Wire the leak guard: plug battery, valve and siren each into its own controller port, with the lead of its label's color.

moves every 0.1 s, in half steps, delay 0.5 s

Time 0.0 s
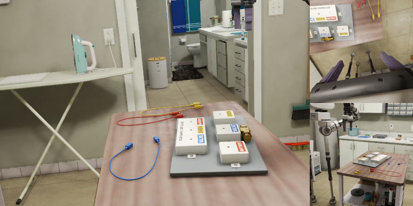C515 R576522553500600500492500600110e603489471

hold
B501502500
B505506500
B510513500
B516520500
B521526500
B525532501
B528536501
B531540501
B533543500
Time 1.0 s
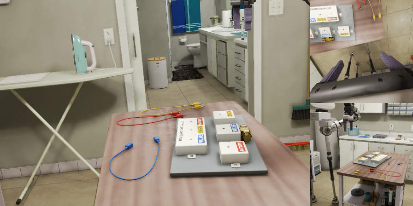C515 R574522550500600500492500600110e600489467

B535545500
B535545500
B535544501
B533542501
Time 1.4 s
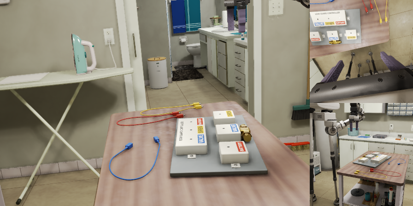C515 R565522536500600500492500600110e590489452

B531540500
B528536500
B525532500
B521526501
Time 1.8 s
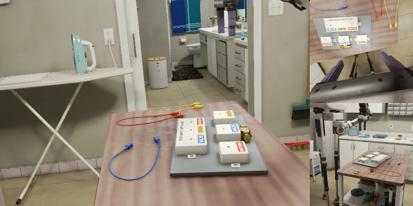C515 R552522517500600500492500600110e577489433

B516520500
B511514500
hold
hold
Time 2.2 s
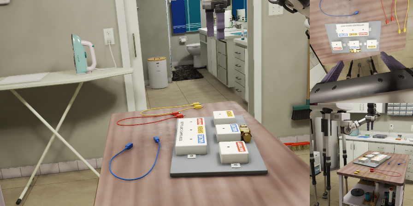C515 R541522500500600500492500600110e567489417

hold
hold
hold
R498510516500500496460
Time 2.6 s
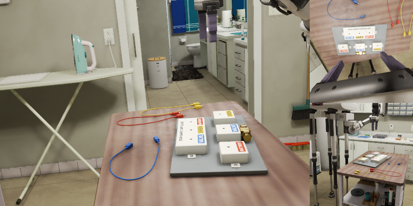C515 R536522492500600500492500600110e562489410

R498522536501500492460
R495538564502500484460
R493550582502498480500
R493556596503498476500
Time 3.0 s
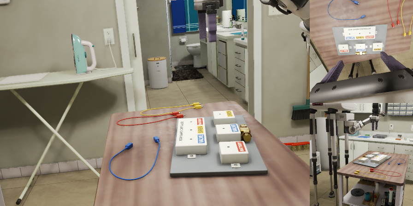C515 R536522493500600500492500600110e563489411

R493558598503498476460
R493560598503498476460
R491560598503498476465e436532585
R491560598503500476500e441536588
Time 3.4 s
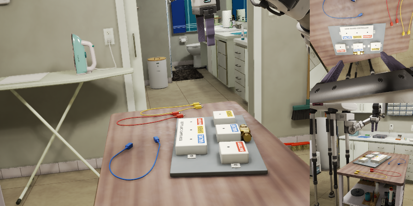C515 R535527501508600500492500600105e553490419

R490558600503500476500
R492558600505498476500
R492558600505498476500
R491558598505498476500
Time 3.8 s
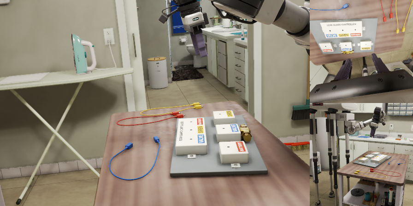C515 R534539520524597502490501600047e539495435

R491558598503498476500
R491558598503498476500
R493560598505498476500
R491560598505498476500e494560604
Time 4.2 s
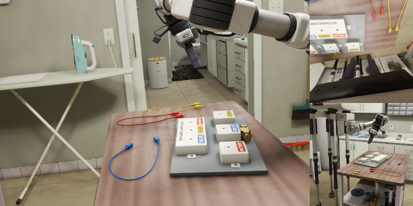C515 R532551540540591504490500599034e529505454

R491558598505498476500e502558607
R491558598505498478500e511556614
R491562594505498478500e523558615
R491560579504498480500
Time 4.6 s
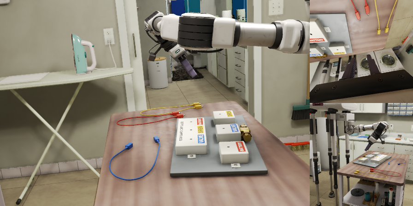C515 R530563560555583505489501599034e525518473

R493552562504498482500
R496548538501500488500
R496536520501500494500
R497520506
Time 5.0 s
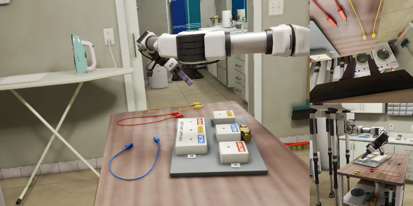C515 R529575579568573508488500599034e527530496

hold
hold
hold
hold
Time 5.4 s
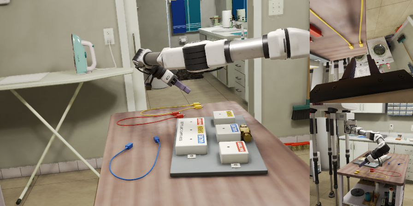C515 R527586590576564509488501599034e533537511

R512506501502500500493
R522514503
R534528504500502498500
R538538504
R534544502
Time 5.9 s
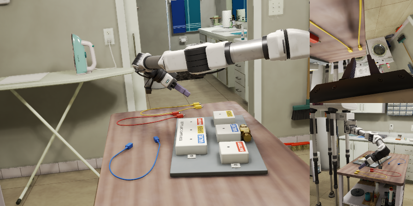C515 R527587590576565509488500599034e533537511

R518540500
R506530501
R502522500500502502500
R500510500
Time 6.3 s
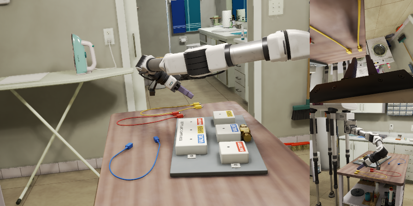C515 R533592591576564509489500599027e532540509

R498502500500500500500
hold
R500500500
hold
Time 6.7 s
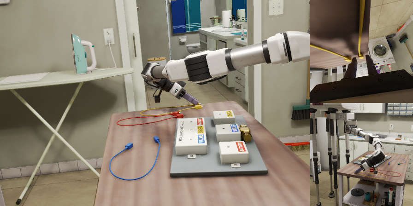C515 R536599591576564508489500599027e533544508

R500502500
R500506500
R500506500
R500504500
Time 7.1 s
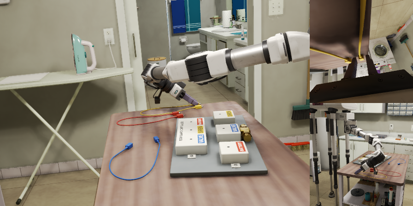C515 R536599591576564508489500599027e533544509

hold
hold
hold
R500502500500500500474
hold
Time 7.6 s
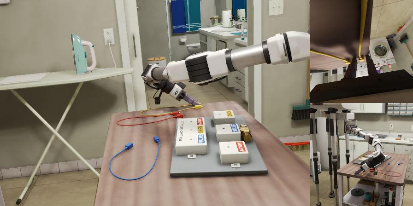C515 R536600591576564508489500599027e533544509

hold
hold
hold
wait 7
R500484498500500502500
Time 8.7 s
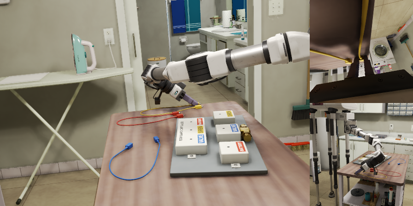C515 R536600591576564508489500599013e533544509

R499464494499498506500
R496440481498494518500
R494430465497490528500
R490432447496486536500
R490440434494486536500
R488450426492486535500
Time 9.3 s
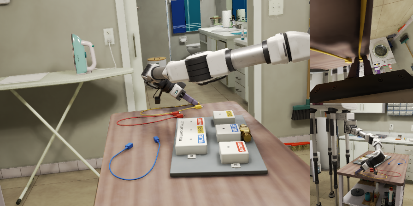C515 R536597591575565508489500599013e532542507

R489456422490488535500e494412411
R488466416490486535500e500416411
R486474414490486537500e508422416
R486480412490486535500e515424421
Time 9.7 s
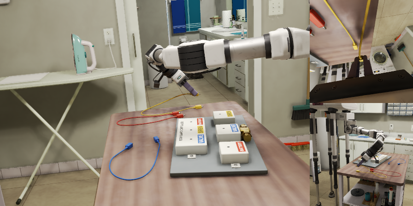C515 R534584581558581512480500598013e525529488

R486488412488488535500e520430428
R484488410486486535500e526428435
R486490410486486535500e529434441
R486494410484486534500e525460440
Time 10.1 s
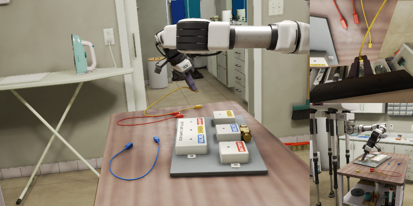C515 R531576565535593511471500596013e525513470

R486494410484486534500e519492442
R484496410482486534500e517500444
R484498410482486534500e516502448
R484498410482486534500e517498454
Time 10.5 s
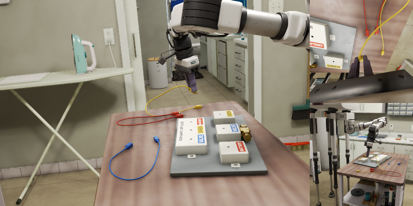C515 R529574547510599505462500592013e530499456

R484500410480486532500e519492460
R485500408478486532500e516500464
R487500408478486532500e516498466
R486502410478486532500e518486470
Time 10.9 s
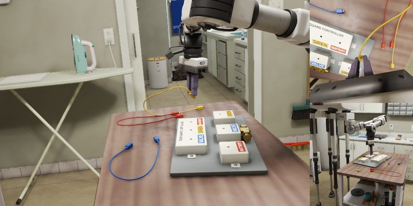C515 R526573529486599493453500588013e534497445

R486504412478486530500
R487510422479488526500
R489518436483490522500
R493526459488492517500
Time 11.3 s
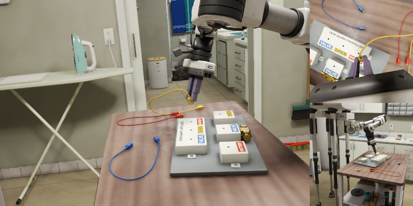C515 R523573511466592478445500584013e537497437

R498526480493496509500
R499518494
hold
hold
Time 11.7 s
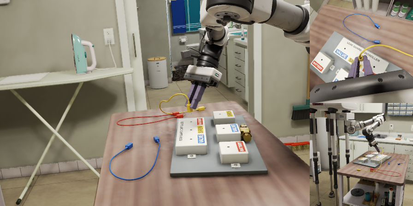C515 R520575495453580463438500579013e540493434

hold
hold
R502510498
R502522498
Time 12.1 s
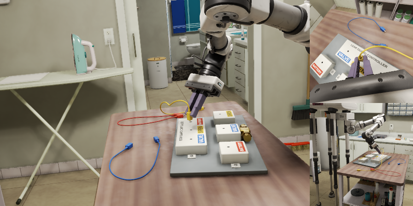C515 R520578493450577460437500578013e539494436

R502526498
R500522500
R500518500
R500516500
R500514500
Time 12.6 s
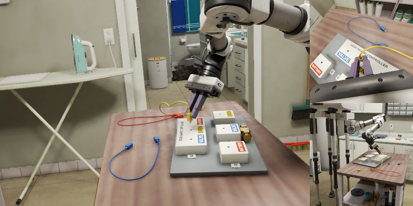C515 R520580492450577460437500578013e538495436

R500514500
R500520500
R498524498
R498524498
